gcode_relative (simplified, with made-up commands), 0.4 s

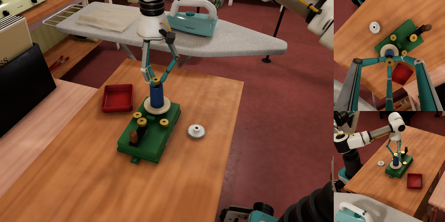R 567 -69 173, 0 0 -100, 88 47 0, 21, tips 0 -16 198, 15 8 199, -15 9 199. Camera 286 424 598, 32 -64 -70, -90 -44 -1

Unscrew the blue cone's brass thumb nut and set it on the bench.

G91 G1 X0.0 Y-0.3 Z2.7 A0.1 B0.1 C6.6 S5.9
M100 (thumb) 0.0 0.4 -0.2
M100 (index) -2.0 -0.2 -1.0
M100 (middle) 1.2 -1.0 -0.1
